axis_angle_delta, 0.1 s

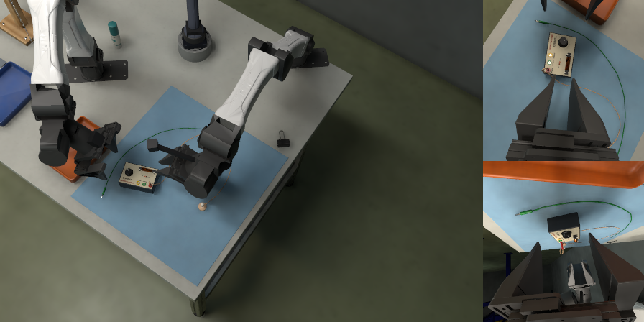R 393 -246 65, 22 62 -76, -94 34 1, 75. L 429 -115 94, -19 -57 -80, -94 35 -2, 26. Camera 941 -39 1181, -42 10 -90, 12 99 6

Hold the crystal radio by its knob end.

right position: 0.1 0.0 -0.1; rotation: 0.16 -0.92 0.35 0.5
left rotation: -0.11 0.73 0.68 0.2
